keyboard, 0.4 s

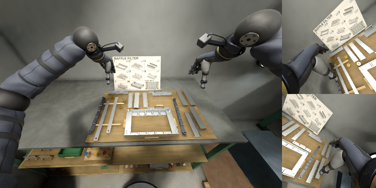R 253 225 371, 0 100 0, -1 0 100, 96, tips 15 -12 123, 21 106 124, 4 106 125, -13 107 122, -28 104 102. L -165 262 454, 0 100 0, 1 0 -100, 96, tips 15 12 123, 21 -106 124, 4 -106 125, -13 -107 122, -28 -104 102. Base. Camera 1399, 0 65 76, 100 0 0

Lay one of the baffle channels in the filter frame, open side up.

R> r1 w1 L> a1 B 0 0 -1.2
